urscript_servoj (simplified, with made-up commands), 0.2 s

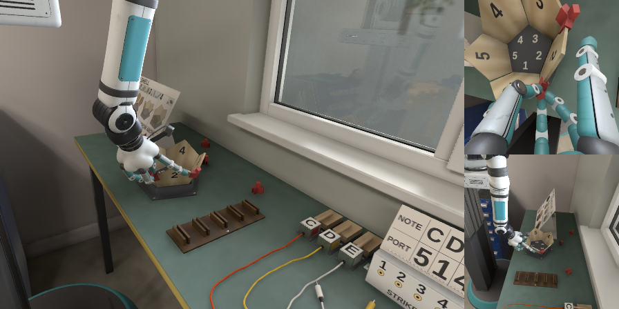R joints 54 75 122 113 35 -28, 321 -134 95, 41 34 -85, -69 -50 -53, 6, tips 0 -11 145, 95 -31 143, 6 9 145, -6 9 145, -89 -29 145. Torso joints 986. Base. Camera 50 -834 486, 58 71 -40, 79 -60 7
servoj([0.9356, 1.3084, 2.1287, 1.9675, 0.6072, -0.4864])
rq_move(245)
set_thumb([0.000, -0.011, 0.145])
set_index([0.095, -0.031, 0.143])
set_middle([0.006, 0.009, 0.145])
set_ring([-0.006, 0.009, 0.145])
set_little([-0.089, -0.029, 0.145])
set_torso([0.986])
set_base([0.000, 0.000, 0.0000])

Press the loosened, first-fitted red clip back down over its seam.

servoj([0.9158, 1.3341, 2.1160, 2.0185, 0.6237, -0.5179])
rq_move(237)
set_thumb([0.000, 0.014, 0.126])
set_index([0.099, -0.032, 0.140])
set_middle([-0.009, -0.011, 0.128])
set_ring([0.008, -0.011, 0.128])
set_little([-0.089, -0.029, 0.146])
set_torso([0.985])
set_base([0.000, 0.000, 0.0002])
